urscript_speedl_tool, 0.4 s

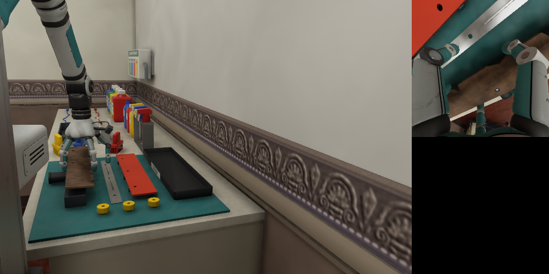R -395 342 1029, 2 100 0, -93 2 -37, 130, tips 0 -72 147, 70 -24 146, 43 60 146, -43 60 147, -70 -24 146. Camera 411, 1 23 97, 100 -3 0

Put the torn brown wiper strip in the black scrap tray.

speedl(in_tool([0.004, -0.093, -0.050, 0.01, 0.00, 0.00]), a=5)
rq_move(71)
set_thumb([0.000, 0.000, 0.000])
set_index([-0.003, 0.003, 0.000])
set_middle([0.000, 0.000, 0.000])
set_ring([0.000, -0.003, -0.003])
set_little([0.004, 0.005, 0.003])
